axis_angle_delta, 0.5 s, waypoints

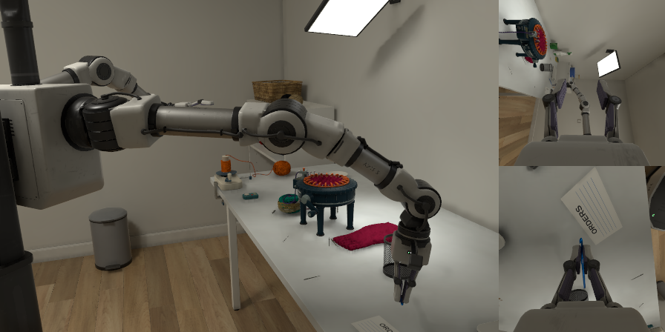R 298 -830 75, -4 11 -99, -29 95 12, 4. L 717 -61 400, 10 -99 0, -1 0 100, 54. Camera -601 -990 582, 84 49 -24, 50 -87 -4

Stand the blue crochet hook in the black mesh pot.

right position: 0.6 0.6 -0.1; rotation: -0.29 0.74 0.60 11.2; gripper: 0.0
